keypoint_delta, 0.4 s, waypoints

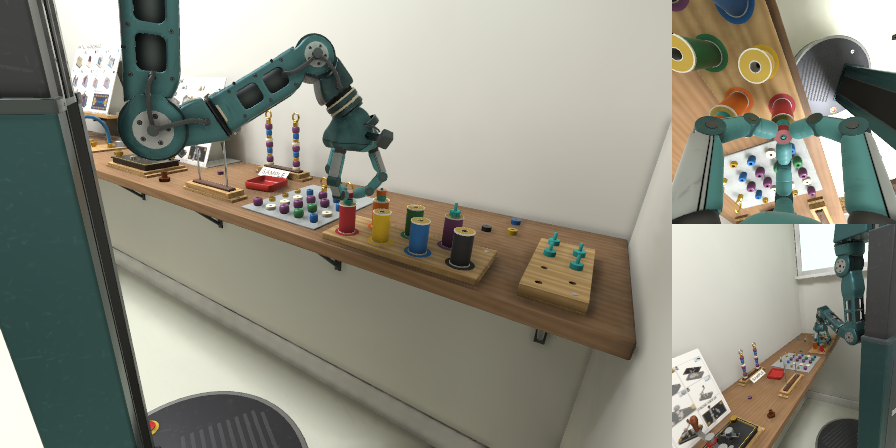R 26 199 649, -3 100 -2, -100 -3 -5, 15, tips 0 -17 135, 13 8 136, -13 8 136. Base. Camera 278, 1 36 93, 100 -3 0

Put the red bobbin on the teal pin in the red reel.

R500503500486499499515500501t500503498i496496497m504497498 B500500500
